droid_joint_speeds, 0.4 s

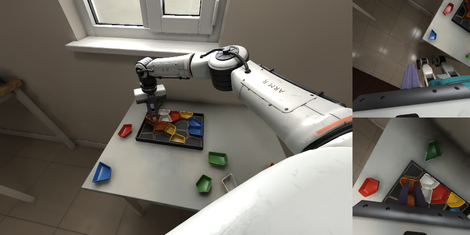R joints 90 13 -113 47 -74 74 40, 614 -161 29, 0 0 -100, -16 -99 0, 16. L joints -6 128 31 117 -46 90 -140, 325 297 321, 0 0 -100, 0 -100 0, 0. Torso joints 325. Base. Head -28 46. Camera 141 -38 515, 62 -33 -72, -47 -88 0

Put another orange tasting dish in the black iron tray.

[0.00, 0.00, 0.00, 0.01, -0.01, 0.00, 0.01, 0.94, 0.00, 0.00, 0.00, 0.00, 0.00, 0.00, 0.00, 1.00, 0.000, 0.000, 0.000, 0.000, 0.00, 0.00]
